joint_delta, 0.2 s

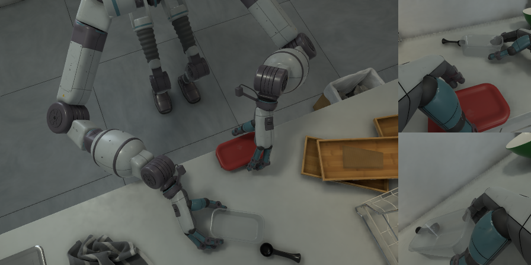R joints 80 41 -40 100 -151 42 -77, 939 -148 24, 48 77 -42, 85 -53 2, 78, tips 22 9 153, 30 106 155, 9 109 154. L joints 84 29 -35 117 44 -91 61, 749 27 42, 0 -42 -91, -100 0 0, 111, tips 22 7 154, 30 -124 155, 6 -124 155. Torso joints 278. Camera 997 -241 1048, -33 14 -93, 38 93 0

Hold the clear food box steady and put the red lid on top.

R503491493488508502498490t500503500i500499500m497492501 L491496494497488510500501t500501500i500500500m500499500
